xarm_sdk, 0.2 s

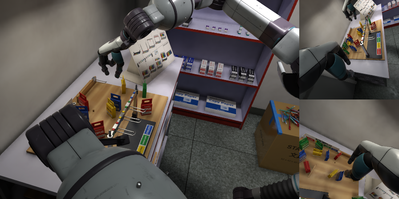R 814 -127 244, -4 -3 -100, 98 -18 -3, 14, tips 21 34 153, 23 82 155, 9 54 92. L 710 333 253, 0 0 -100, -57 82 0, 11, tips 21 -36 153, 23 -81 155, 9 -54 93. Base. Camera 482 660 756, 16 -78 -60, -96 -26 8
right.set_servo_cartesian([814.3, -126.7, 243.8, -178.2, 2.3, 79.8])
right.set_gripper_position(99)
right.move_thumb(21.4, 33.8, 153.2)
right.move_index(23.1, 82.2, 155.0)
right.move_middle(8.8, 54.1, 92.1)
left.set_servo_cartesian([710.4, 332.6, 252.6, -179.9, 0.2, -144.9])
left.set_gripper_position(81)
left.move_thumb(21.5, -35.8, 153.4)
left.move_index(23.3, -80.6, 155.1)
left.move_middle(9.0, -54.4, 92.5)
base.move(0.0, 0.0, 0.0)

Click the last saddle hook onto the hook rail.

right.set_servo_cartesian([857.5, -172.0, 243.8, -178.5, 1.8, 80.0])
right.set_gripper_position(97)
right.move_thumb(21.2, 34.0, 153.2)
right.move_index(22.7, 81.9, 155.0)
right.move_middle(8.8, 54.2, 92.4)
left.set_servo_cartesian([710.7, 332.3, 252.4, -179.9, 0.1, -144.9])
left.set_gripper_position(83)
left.move_thumb(21.6, -35.3, 153.0)
left.move_index(23.2, -80.5, 155.1)
left.move_middle(8.9, -54.4, 92.6)
base.move(0.0, -0.2, 0.0)
